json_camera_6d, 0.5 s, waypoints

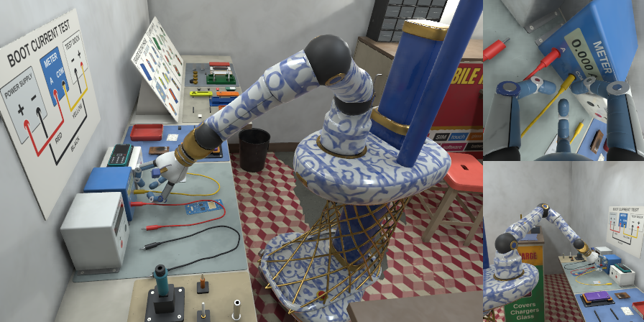R -265 80 871, -74 59 34, -39 -78 49, 26, tips 0 -21 132, 18 10 133, -18 10 133. Base. Camera 622, 5 -82 -56
{"arm": {"position": [-0.265, 0.080, 0.871], "rotation": [-0.551, -0.233, -0.801, -0.391, -0.776, 0.495], "gripper": 0.026, "thumb": [0.000, -0.021, 0.132], "index": [0.018, 0.010, 0.133], "middle": [-0.018, 0.010, 0.133]}, "base": [0.000, 0.000, 0.000]}

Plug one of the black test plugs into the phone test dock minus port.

{"arm": {"position": [-0.227, 0.083, 0.816], "rotation": [-0.471, -0.137, -0.872, -0.569, -0.708, 0.418], "gripper": 0.027, "thumb": [0.000, -0.021, 0.132], "index": [0.018, 0.010, 0.133], "middle": [-0.018, 0.010, 0.133]}, "base": [0.000, 0.000, 0.000]}
